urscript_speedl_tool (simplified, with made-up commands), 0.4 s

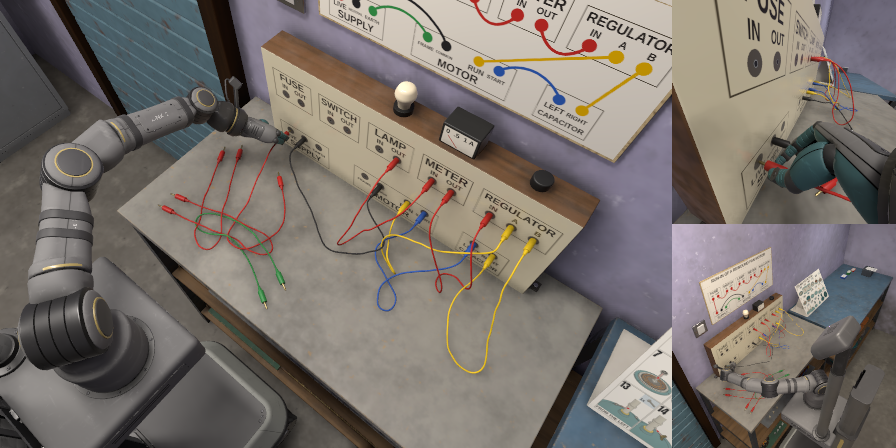R -135 862 760, 39 77 50, 79 0 -62, 0, tips 14 30 104, 13 49 105, 6 38 52. Base. Camera 1739, 0 86 51, 100 0 0

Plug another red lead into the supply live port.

speedl(in_tool([0.005, 0.000, 0.007, 0.00, 0.00, 0.00]), a=5)
rq_move(255)
set_thumb([0.001, 0.000, 0.002])
set_index([0.000, 0.001, 0.002])
set_middle([0.000, 0.000, 0.000])
set_base([0.000, 0.000, 0.000])
